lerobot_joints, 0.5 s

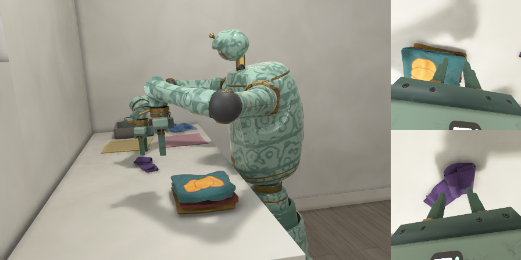R joints 107 30 -103 92 -116 95 -134, 543 -144 869, 0 -1 -100, -23 -97 1, 46. L joints 109 55 -86 114 -124 120 18, 470 252 972, 0 0 -100, 0 -100 0, 35. Torso joints 239. Base. Camera 506 1372 1282, -13 -97 -22, -99 15 -6
{"right_j1.pos": 106.6, "right_j2.pos": 30.4, "right_j3.pos": -103.2, "right_j4.pos": 92.3, "right_j5.pos": -115.9, "right_j6.pos": 95.0, "right_j7.pos": -134.2, "right_grip.pos": 42, "left_j1.pos": 108.9, "left_j2.pos": 55.2, "left_j3.pos": -86.2, "left_j4.pos": 113.6, "left_j5.pos": -123.6, "left_j6.pos": 119.6, "left_j7.pos": 18.1, "left_grip.pos": 31, "t1.pos": 238.8, "forward.pos": 0.0, "left.pos": 0.0, "turn_left.pos": 0.0}

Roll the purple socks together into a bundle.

{"right_j1.pos": 108.8, "right_j2.pos": 37.5, "right_j3.pos": -99.7, "right_j4.pos": 97.9, "right_j5.pos": -115.6, "right_j6.pos": 98.0, "right_j7.pos": -132.7, "right_grip.pos": 47, "left_j1.pos": 108.9, "left_j2.pos": 55.2, "left_j3.pos": -86.2, "left_j4.pos": 113.6, "left_j5.pos": -123.6, "left_j6.pos": 119.5, "left_j7.pos": 18.2, "left_grip.pos": 31, "t1.pos": 239.1, "forward.pos": 0.0, "left.pos": 0.0, "turn_left.pos": 0.0}
